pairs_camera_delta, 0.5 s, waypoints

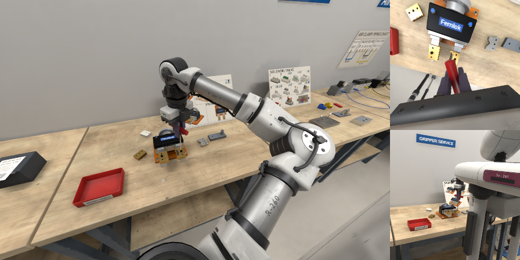R -59 11 505, 0 79 62, 66 -46 59, 17. Base. Camera 1384, 0 -79 -61

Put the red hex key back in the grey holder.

position x=+60 y=-61 z=+29 rotation rx=-0.2 ry=+28.2 rz=+22.1 grip=-16 | base forward=+0 left=+0 turn_left=+0.0
